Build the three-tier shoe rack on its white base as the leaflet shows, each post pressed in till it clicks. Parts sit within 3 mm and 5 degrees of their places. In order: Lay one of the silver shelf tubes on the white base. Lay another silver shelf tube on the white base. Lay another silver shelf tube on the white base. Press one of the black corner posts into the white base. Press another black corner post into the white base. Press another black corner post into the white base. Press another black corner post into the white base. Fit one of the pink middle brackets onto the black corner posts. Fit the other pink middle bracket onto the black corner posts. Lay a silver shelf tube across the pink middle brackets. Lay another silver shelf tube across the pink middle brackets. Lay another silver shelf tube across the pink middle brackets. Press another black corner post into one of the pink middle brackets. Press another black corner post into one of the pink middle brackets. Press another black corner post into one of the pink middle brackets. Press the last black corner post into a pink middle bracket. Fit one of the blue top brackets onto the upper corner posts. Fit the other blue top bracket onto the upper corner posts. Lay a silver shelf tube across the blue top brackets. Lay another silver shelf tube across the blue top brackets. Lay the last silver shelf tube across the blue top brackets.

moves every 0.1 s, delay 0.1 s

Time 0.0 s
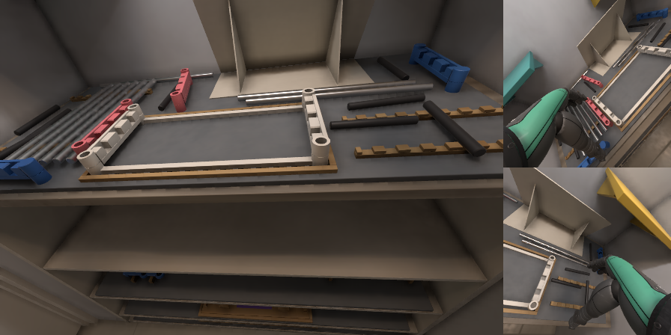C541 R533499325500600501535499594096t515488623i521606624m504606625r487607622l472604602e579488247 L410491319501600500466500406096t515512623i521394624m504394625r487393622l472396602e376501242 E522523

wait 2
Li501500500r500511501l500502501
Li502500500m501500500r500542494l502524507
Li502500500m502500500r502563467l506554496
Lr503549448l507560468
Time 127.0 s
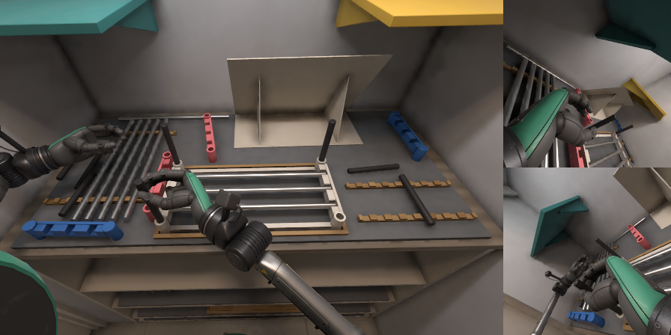C547 R445582313400500497497499600009t515536623i524559625m507559625r490543557l478542552e557601238 L410585354600499497497491400027t515474625i524432625m506432626r490460566l479461559e390580253 E514543

R500508500
R500511500
R500511500
hold
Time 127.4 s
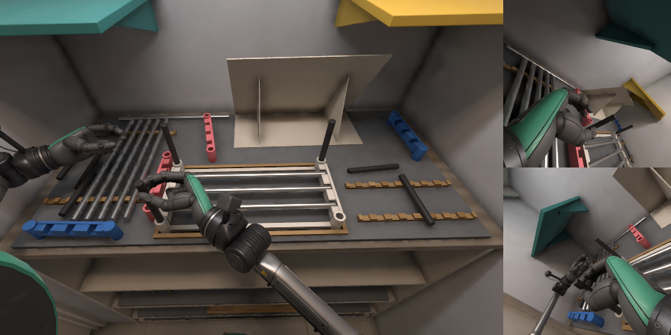C547 R445583313400499497497498600009t516536623i524560625m507559625r490543556l478542551e556601237 L410585354600499497497491400027t515474625i524432625m506432626r490460566l479461559e390580253 E514543

R500506501
R500503501
R500502501
hold
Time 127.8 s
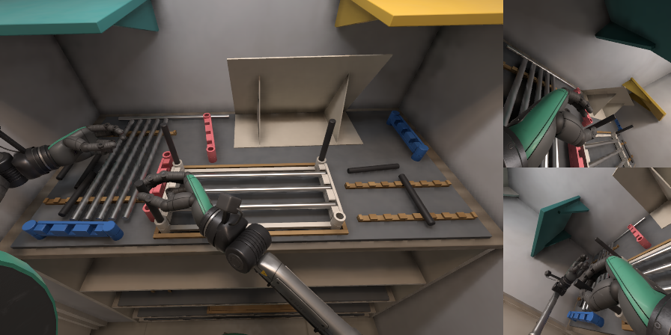C547 R445583313400500497497498600009t516536623i524559625m507559625r490543556l478542551e556601237 L410585354600499497497491400027t515474625i524432625m506432626r490460566l479461559e390580253 E514543

hold
R500500500500500500500
hold
Rt507549466i494470484
hold
R500500500
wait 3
Rt504538479i495479490m498479488
Rt501512496i498493498m499493497
Rt500499500i501500500m501500500
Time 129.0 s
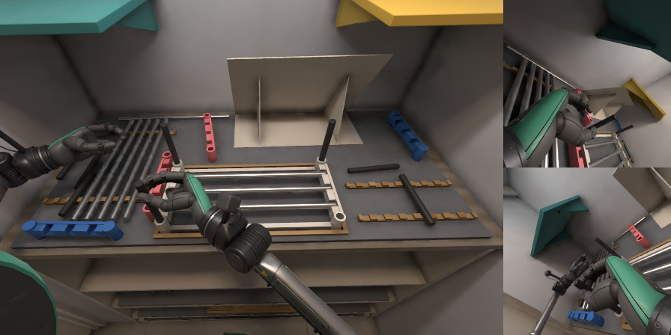C547 R445582313400500496496498600009t515536623i524559625m507559625r490543556l478542551e556601236 L410585354600499497497491400027t515474625i524432625m506432626r490460566l479461559e390580253 E514543

Rt501499500i501501500m501501500
Rt500499500i501502500m500502500
Rt500499499i500502499m500502499
Rt500494500i500506500m500506500r500499502l500499501
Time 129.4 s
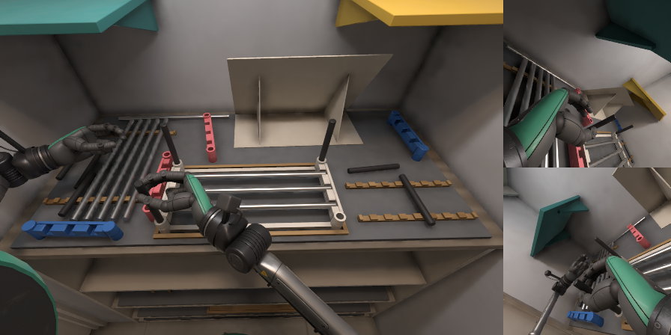C547 R445583313400500496496498600015t516532624i525562626m507562625r490543556l478542551e556601236 L410585354600499497497491400027t515474625i524432625m506432626r490460566l479461559e390580253 E514543

R500499500t499492500i500507500m500507500r500497503l501498504
Rt499494501i499504500m499505500r500497505l501497504
Rt500498501m499501500r500499506l501499505
hold
